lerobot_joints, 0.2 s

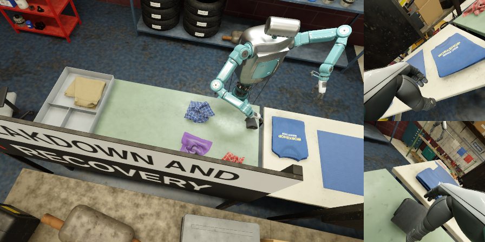R joints 34 48 -37 97 80 -61 -42, 464 -218 72, 3 7 -100, 40 91 8, 96, tips 15 -9 124, 22 103 125, 4 104 126. L joints -35 123 25 125 61 -37 67, 462 279 223, 0 0 -100, -98 19 0, 44, tips 15 -18 124, 21 -76 125, 4 -76 126. Torso joints 355. Base. Camera 1024 -1097 1585, -42 19 -89, 32 95 5
{"right_j1.pos": 34.0, "right_j2.pos": 47.7, "right_j3.pos": -37.2, "right_j4.pos": 97.4, "right_j5.pos": 80.4, "right_j6.pos": -61.1, "right_j7.pos": -42.2, "right_grip.pos": 100, "right_thumb_x.pos": 14.8, "right_thumb_y.pos": -9.5, "right_thumb_z.pos": 123.9, "right_index_x.pos": 21.5, "right_index_y.pos": 103.2, "right_index_z.pos": 124.9, "right_middle_x.pos": 4.1, "right_middle_y.pos": 103.5, "right_middle_z.pos": 125.6, "left_j1.pos": -35.2, "left_j2.pos": 123.2, "left_j3.pos": 25.4, "left_j4.pos": 125.0, "left_j5.pos": 61.3, "left_j6.pos": -36.7, "left_j7.pos": 66.8, "left_grip.pos": 45, "left_thumb_x.pos": 14.9, "left_thumb_y.pos": -17.6, "left_thumb_z.pos": 124.3, "left_index_x.pos": 21.5, "left_index_y.pos": -76.0, "left_index_z.pos": 125.4, "left_middle_x.pos": 4.0, "left_middle_y.pos": -76.4, "left_middle_z.pos": 125.5, "t1.pos": 355.0, "forward.pos": 0.0, "left.pos": 0.0, "turn_left.pos": 0.0}

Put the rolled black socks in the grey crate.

{"right_j1.pos": 34.4, "right_j2.pos": 46.0, "right_j3.pos": -38.4, "right_j4.pos": 94.5, "right_j5.pos": 80.1, "right_j6.pos": -61.5, "right_j7.pos": -45.1, "right_grip.pos": 99, "right_thumb_x.pos": 14.9, "right_thumb_y.pos": -9.7, "right_thumb_z.pos": 124.4, "right_index_x.pos": 21.4, "right_index_y.pos": 102.8, "right_index_z.pos": 125.7, "right_middle_x.pos": 4.2, "right_middle_y.pos": 103.7, "right_middle_z.pos": 125.5, "left_j1.pos": -35.2, "left_j2.pos": 123.2, "left_j3.pos": 25.4, "left_j4.pos": 125.0, "left_j5.pos": 61.3, "left_j6.pos": -36.8, "left_j7.pos": 66.8, "left_grip.pos": 46, "left_thumb_x.pos": 15.0, "left_thumb_y.pos": -17.3, "left_thumb_z.pos": 124.3, "left_index_x.pos": 21.4, "left_index_y.pos": -75.2, "left_index_z.pos": 125.3, "left_middle_x.pos": 4.1, "left_middle_y.pos": -76.0, "left_middle_z.pos": 125.5, "t1.pos": 355.0, "forward.pos": 0.1, "left.pos": 0.1, "turn_left.pos": 0.0}
